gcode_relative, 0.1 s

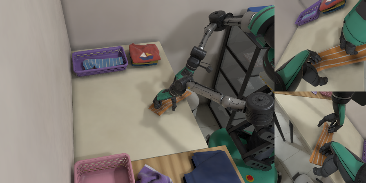R 454 -181 784, -20 -8 -98, 92 34 -22, 55, tips 15 12 125, 21 82 125, 4 82 125, -13 82 121, -28 84 109. L 585 -87 782, -10 11 -99, -69 71 15, 62, tips 15 -8 124, 21 -85 125, 4 -85 125, -12 -86 121, -27 -87 110. Base. Camera 918 780 1772, -14 -70 -69, -98 20 0

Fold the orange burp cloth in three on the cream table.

T1 G91 G1 X0.0 Y0.0 Z0.0 A0.0 B0.0 C0.0 S55.5
T2 G91 G1 X0.0 Y0.0 Z0.0 A0.0 B0.0 C0.0 S62.5
